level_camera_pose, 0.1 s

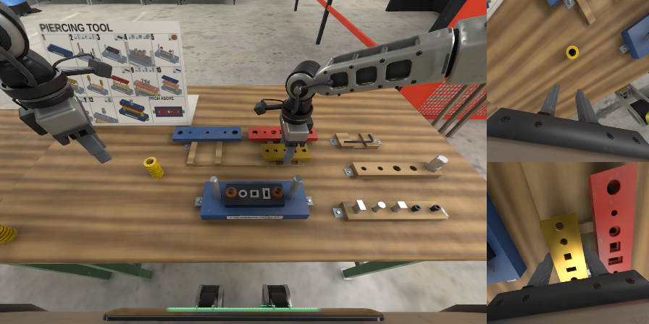R 123 393 350, 0 100 0, 0 0 100, 56. L -291 274 244, 0 100 0, 64 0 -77, 32. Base. Head 0 52. Camera 1285, 0 79 61, 100 0 0
R531598337500600500500500600056 L427568311500600500564500423032 B500500500 E500500

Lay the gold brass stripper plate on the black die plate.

R525592334500600500500500600046
